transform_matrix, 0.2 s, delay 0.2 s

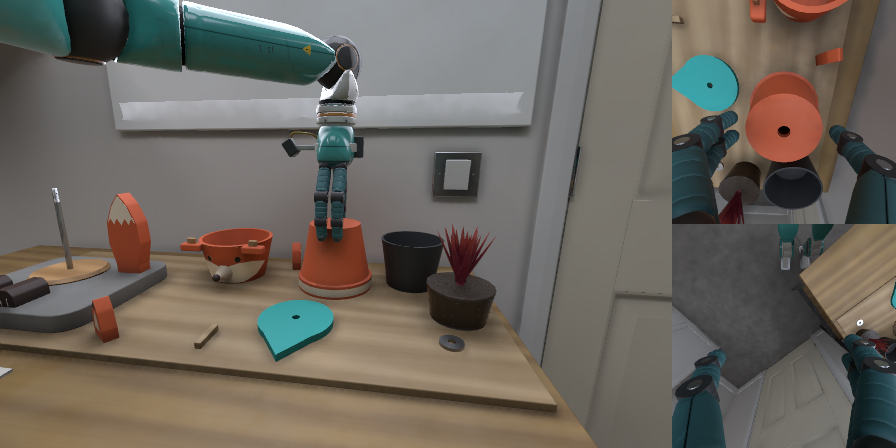R 418 -135 407, 0 0 -100, 0 100 0, 126, tips 0 -75 146, 12 74 147, -12 74 147. L 518 423 116, -1 0 -100, 80 61 -1, 101, tips 0 60 146, 12 -58 147, -12 -59 147. Base. Head 46 13. Camera 173 67 226, 68 70 -22, 72 -70 0
right matrix: -1.000 0.002 0.002 0.418 0.002 1.000 0.000 -0.135 -0.002 0.000 -1.000 0.407; gripper: 0.126; thumb: 0.000 -0.075 0.146; index: 0.012 0.074 0.147; middle: -0.012 0.074 0.147
left matrix: -0.606 0.795 -0.008 0.518 0.795 0.606 0.001 0.423 0.006 -0.006 -1.000 0.116; gripper: 0.101; thumb: 0.000 0.060 0.146; index: 0.012 -0.058 0.147; middle: -0.012 -0.059 0.147
base: 0.000 0.000 0.000
head: 0.800 0.226

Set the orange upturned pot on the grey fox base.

left matrix: -0.606 0.796 -0.007 0.518 0.796 0.606 0.002 0.424 0.006 -0.004 -1.000 0.100; gripper: 0.088; thumb: 0.000 0.048 0.146; index: 0.012 -0.050 0.147; middle: -0.012 -0.050 0.147
head: 0.798 0.226
